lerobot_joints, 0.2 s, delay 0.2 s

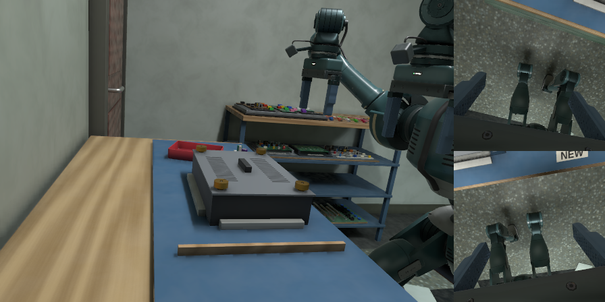R joints 136 37 -104 101 -52 98 -118, 387 -149 193, 0 0 -100, 0 -100 0, 110. L joints 138 41 -107 104 -52 97 -120, 379 168 185, 0 0 -100, 0 -100 0, 110. Torso joints 249. Base. Camera 859 623 272, -29 -92 -24, -96 28 10
{"right_j1.pos": 135.6, "right_j2.pos": 37.1, "right_j3.pos": -104.0, "right_j4.pos": 100.5, "right_j5.pos": -52.3, "right_j6.pos": 98.1, "right_j7.pos": -118.4, "right_grip.pos": 100, "left_j1.pos": 138.2, "left_j2.pos": 40.9, "left_j3.pos": -107.4, "left_j4.pos": 104.3, "left_j5.pos": -52.1, "left_j6.pos": 96.8, "left_j7.pos": -119.9, "left_grip.pos": 100, "t1.pos": 249.0, "forward.pos": 0.0, "left.pos": 0.0, "turn_left.pos": 0.0}

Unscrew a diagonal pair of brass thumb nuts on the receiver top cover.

{"right_j1.pos": 135.6, "right_j2.pos": 37.1, "right_j3.pos": -104.0, "right_j4.pos": 100.5, "right_j5.pos": -52.3, "right_j6.pos": 98.1, "right_j7.pos": -118.4, "right_grip.pos": 100, "left_j1.pos": 138.2, "left_j2.pos": 40.9, "left_j3.pos": -107.4, "left_j4.pos": 104.3, "left_j5.pos": -52.1, "left_j6.pos": 96.8, "left_j7.pos": -119.9, "left_grip.pos": 100, "t1.pos": 249.0, "forward.pos": 85.1, "left.pos": 17.8, "turn_left.pos": -2.3}
